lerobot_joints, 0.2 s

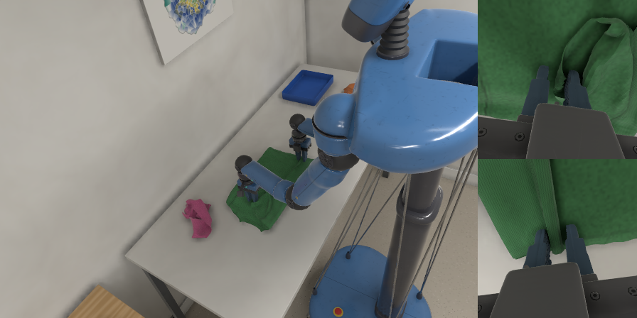R joints 7 4 91 0 -97 -98, 448 -262 821, -5 0 -100, 100 1 -5, 22. L joints -17 21 68 1 -91 -72, 533 72 822, -3 0 -100, -100 -1 3, 22. Torso joints 750. Base. Camera -175 901 2086, 49 -55 -68, -83 -54 -16
{"right_j1.pos": 6.9, "right_j2.pos": 4.0, "right_j3.pos": 90.6, "right_j4.pos": -0.4, "right_j5.pos": -97.4, "right_j6.pos": -97.7, "right_grip.pos": 24, "left_j1.pos": -17.3, "left_j2.pos": 21.2, "left_j3.pos": 67.6, "left_j4.pos": 0.7, "left_j5.pos": -90.6, "left_j6.pos": -72.3, "left_grip.pos": 24, "t1.pos": 750.0, "forward.pos": 0.0, "left.pos": 0.0, "turn_left.pos": 0.0}

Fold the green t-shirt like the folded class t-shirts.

{"right_j1.pos": 6.9, "right_j2.pos": 5.0, "right_j3.pos": 89.5, "right_j4.pos": 0.0, "right_j5.pos": -95.4, "right_j6.pos": -97.6, "right_grip.pos": 24, "left_j1.pos": -16.9, "left_j2.pos": 23.3, "left_j3.pos": 64.2, "left_j4.pos": 0.2, "left_j5.pos": -88.3, "left_j6.pos": -72.7, "left_grip.pos": 24, "t1.pos": 750.0, "forward.pos": 0.0, "left.pos": 0.0, "turn_left.pos": 0.0}
